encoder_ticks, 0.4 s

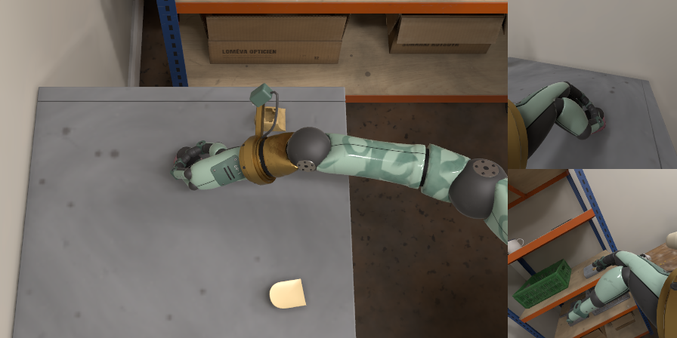R joints 145 17 66 110 53 52 0, 455 55 327, 51 81 -28, 85 -53 1, 81, tips 13 -10 103, 18 89 104, 3 90 105. L joints 66 26 -94 54 -78 33 -105, 345 676 20, 53 49 -69, 66 -75 -2, 0, tips 18 -34 89, 16 -41 90, 5 -38 53. Torso joints 686. Camera -105 582 1109, 37 0 -93, 0 -100 0
3703,2246,2800,3300,2654,2640,2053,81,13,-10,103,18,89,104,3,90,105,2801,2350,982,2658,1165,2419,856,0,18,-34,89,16,-41,90,5,-38,53,686

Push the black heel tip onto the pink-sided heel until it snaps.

3707,2248,2802,3307,2654,2643,2056,81,13,-10,103,18,89,104,3,90,105,2808,2346,983,2668,1171,2423,842,0,18,-43,80,19,-34,82,5,-37,53,686
